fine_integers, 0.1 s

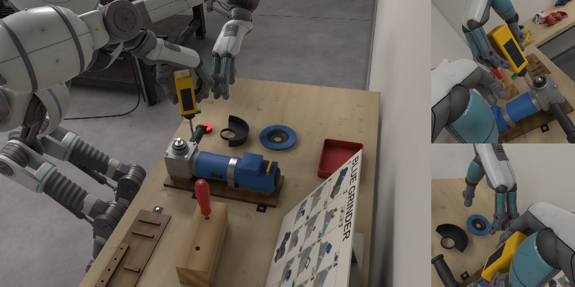R 578 -170 263, 0 1 -100, 91 42 1, 35, tips 22 31 153, 34 86 154, 9 86 154. L 650 -50 222, -1 -20 -98, 2 98 -21, 86, tips 21 -5 153, 34 -111 155, 9 -111 154. Base. Camera 908 -952 817, -25 72 -65, 96 25 -9
57804,-17044,26313,-16960,-26410,-143,3502,2175,3051,15287,3351,8589,15435,931,8596,15358,65006,-5033,22198,-267,-31125,3226,8615,2126,-485,15343,3360,-11137,15471,906,-11145,15450,0,0,0

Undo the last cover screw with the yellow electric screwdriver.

57794,-17045,27013,-16931,-26385,-83,2029,2574,7501,13509,3111,6238,14747,729,6380,14449,65123,-5077,22125,-265,-31115,3219,8639,2141,-505,15334,3364,-11154,15470,904,-11162,15452,-1,13,1
